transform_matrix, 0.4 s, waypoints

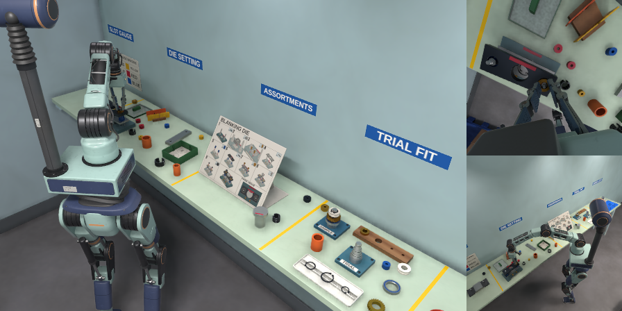R 669 157 134, 0 1 -100, 7 -100 -1, 25. Base. Camera -1271 -638 1089, 84 8 -53, 9 -100 0
matrix: 0.997 0.072 -0.002 0.669 0.072 -0.997 0.007 0.157 -0.002 -0.007 -1.000 0.134; gripper: 0.025
base: 0.000 0.000 0.000

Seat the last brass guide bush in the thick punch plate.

matrix: 0.997 0.072 0.000 0.669 0.072 -0.997 0.011 0.157 0.001 -0.011 -1.000 0.168; gripper: 0.049
